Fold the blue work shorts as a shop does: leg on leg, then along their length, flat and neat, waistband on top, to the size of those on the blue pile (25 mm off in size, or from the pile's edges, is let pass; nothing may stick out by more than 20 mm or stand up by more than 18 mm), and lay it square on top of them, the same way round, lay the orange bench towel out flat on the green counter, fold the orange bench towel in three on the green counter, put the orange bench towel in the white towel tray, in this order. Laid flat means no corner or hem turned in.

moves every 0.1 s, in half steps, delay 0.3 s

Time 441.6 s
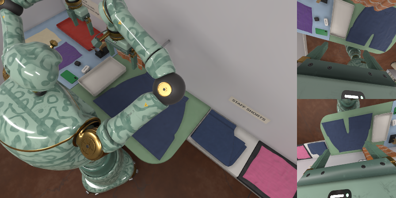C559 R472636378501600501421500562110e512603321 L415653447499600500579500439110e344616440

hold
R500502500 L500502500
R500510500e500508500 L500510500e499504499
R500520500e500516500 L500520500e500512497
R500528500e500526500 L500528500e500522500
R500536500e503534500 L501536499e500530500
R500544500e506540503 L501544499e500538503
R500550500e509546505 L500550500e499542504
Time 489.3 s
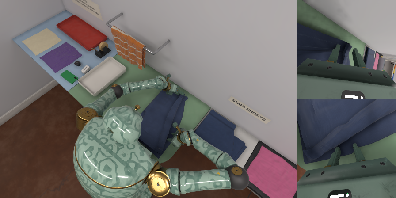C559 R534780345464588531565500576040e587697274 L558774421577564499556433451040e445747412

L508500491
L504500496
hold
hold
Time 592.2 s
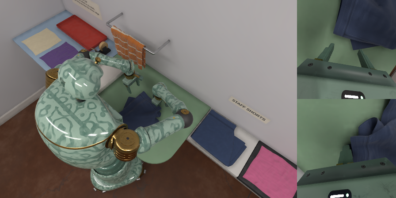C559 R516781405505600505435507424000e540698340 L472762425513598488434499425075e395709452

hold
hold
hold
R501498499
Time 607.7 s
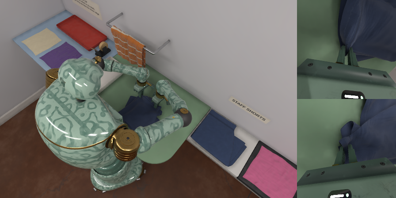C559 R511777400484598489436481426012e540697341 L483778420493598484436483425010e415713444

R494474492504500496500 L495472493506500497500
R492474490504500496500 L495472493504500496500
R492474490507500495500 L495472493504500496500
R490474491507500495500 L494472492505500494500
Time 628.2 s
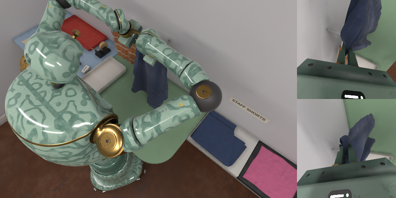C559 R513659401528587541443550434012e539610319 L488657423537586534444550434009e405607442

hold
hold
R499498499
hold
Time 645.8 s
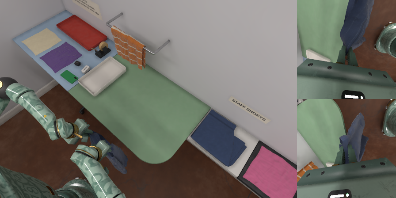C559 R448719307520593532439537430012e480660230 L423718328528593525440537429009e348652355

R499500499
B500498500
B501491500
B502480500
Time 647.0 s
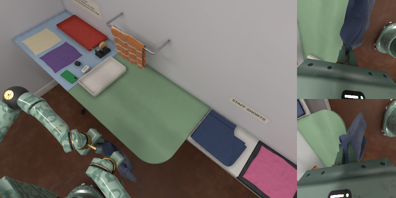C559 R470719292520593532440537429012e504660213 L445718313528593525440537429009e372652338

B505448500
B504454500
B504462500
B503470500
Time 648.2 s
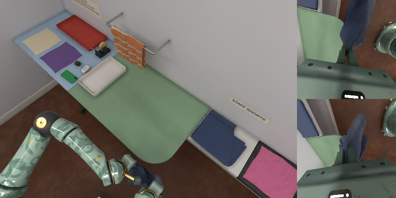C559 R505718268520593532440537429012e537660192 L480718290528593525440538429009e406652317

B522500500
B521500501
B519500500
B516500500
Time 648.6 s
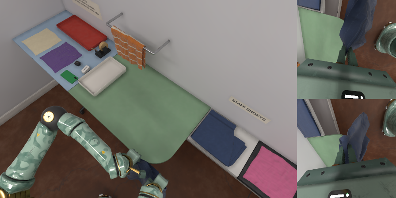C559 R511719275520593532440537429012e543660199 L486718296528593525440537429009e412652323

B512501500
B506501500
hold
hold
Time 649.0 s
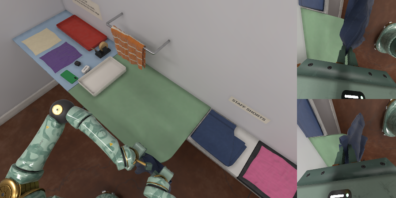C559 R516719281519593532440537429012e548660205 L491718302528593525440537429009e416652329

hold
L500500500
hold
hold
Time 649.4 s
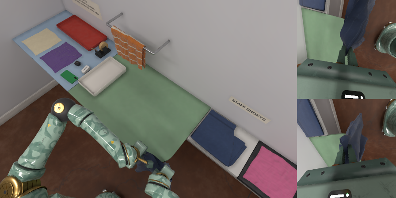C559 R516719281520593532440537429012e548660205 L491718302528593525440537429009e416652329

hold
hold
hold
B504500500
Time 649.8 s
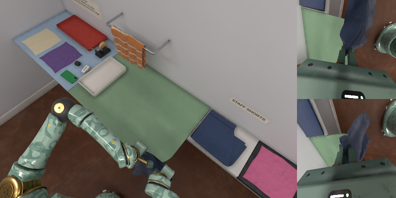C559 R516719281520593532440537429012e548660205 L491718303528593525440537429009e416652329

B510500500
B515500500
B517500500
B516500500
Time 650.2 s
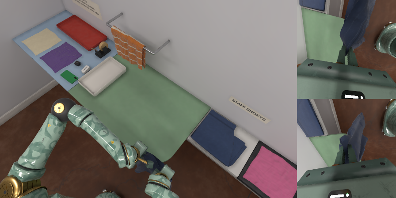C559 R517718282520593532440537429012e549660206 L492718303528593525440537429009e418652331

B512500500
B506501500
B502507500
B502519500
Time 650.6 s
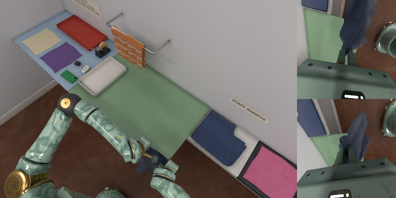C559 R522719288519593532440537429012e553660211 L497718309528593525440537429009e422652336

B503532500
B504544501
B505550501
B505551501
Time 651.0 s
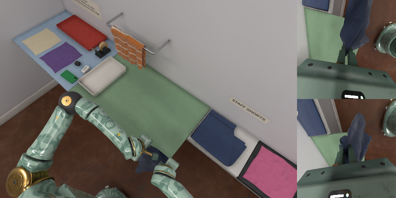C559 R519719291519593532440537430012e548660217 L494718312528593525440537429009e417652342

B504546500
B503536500
B502522500
hold
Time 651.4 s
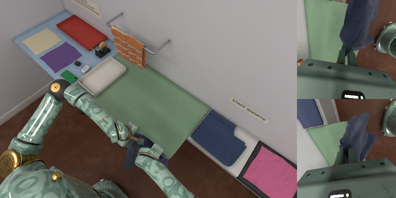C559 R503719308520593532440537429012e533660233 L478718330528593525440537429009e402652357

hold
hold
hold
hold
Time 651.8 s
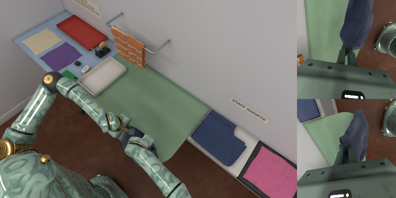C559 R498719314520593532440537429012e530660237 L473718335528593525440537429009e398652361

hold
hold
hold
hold
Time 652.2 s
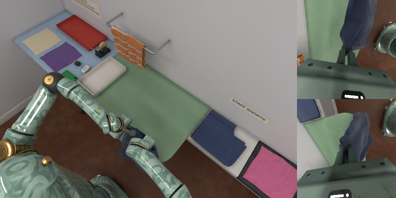C559 R498719314520593532440537429012e530660237 L473718335528593525440537429009e398652361

hold
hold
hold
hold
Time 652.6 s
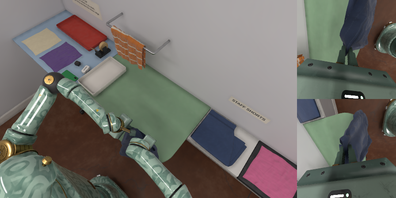C559 R498719314519593532440537429012e530660237 L473718335528593525440537429009e398652361

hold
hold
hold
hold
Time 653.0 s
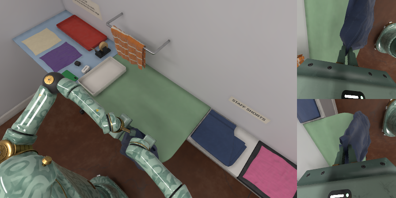C559 R498719314519593532440537429012e530660237 L473718335528593525440537429009e398652361

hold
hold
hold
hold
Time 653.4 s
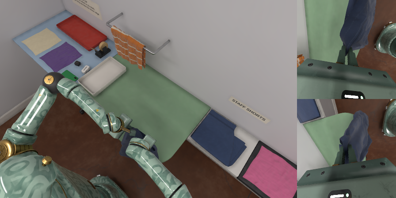C559 R498719314519593532440537429012e530660237 L473718335528593525440537429009e398652361

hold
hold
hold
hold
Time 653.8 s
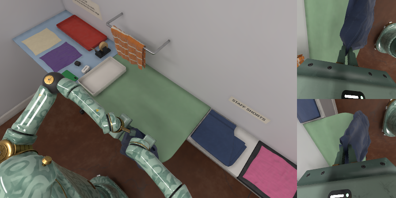C559 R498719314519593532440537429012e530660237 L473718335528593525440537429009e398652361

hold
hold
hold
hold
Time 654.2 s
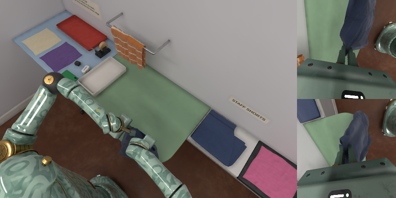C559 R498719314519593532440537429012e530660237 L473718335528593525440537429009e398652361

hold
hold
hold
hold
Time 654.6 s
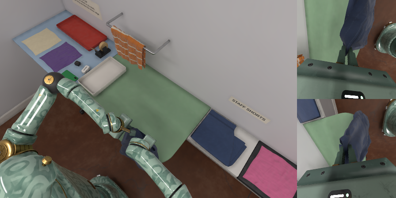C559 R498719314519593532440537429012e530660237 L473718335528593525440537429009e398652361

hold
B500502500
B500509500
B500522500
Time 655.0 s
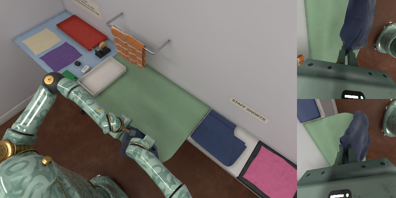C559 R498719314519593532440537429012e530660237 L473718335528593525440537429009e398652361

B500534500
B499544500
B499549500
B500549500
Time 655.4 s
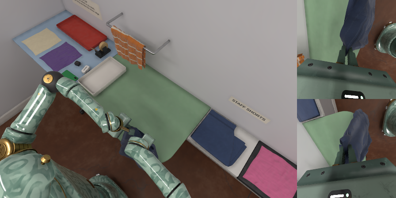C559 R494719317519593532440537429012e523660243 L469718338528593525440537429009e392652367

B500544500
B499536500
B499525500
B500512500
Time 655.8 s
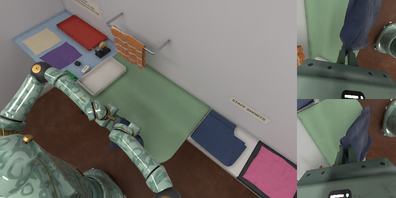C559 R477719331520593532440537429012e507660256 L452718353528593525440537429009e376652380

hold
hold
hold
hold
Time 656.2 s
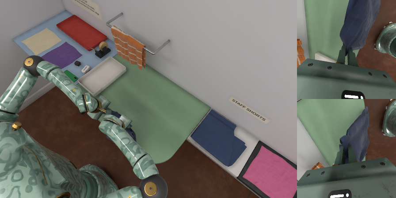C559 R470719337520593532440537429012e502660261 L445718359528593525440537429009e370652385

hold
hold
hold
R499504499 L499506499
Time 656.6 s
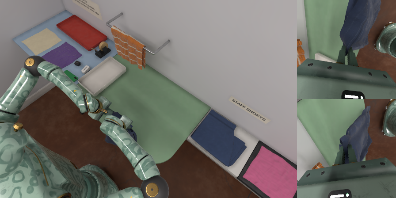C559 R470719337519593532440537429012e502660261 L446718358528593525440537429009e371652385

R497512500 L497512500
R497520500 L497522500
R497526500 L499528499
R496532499 L497536497
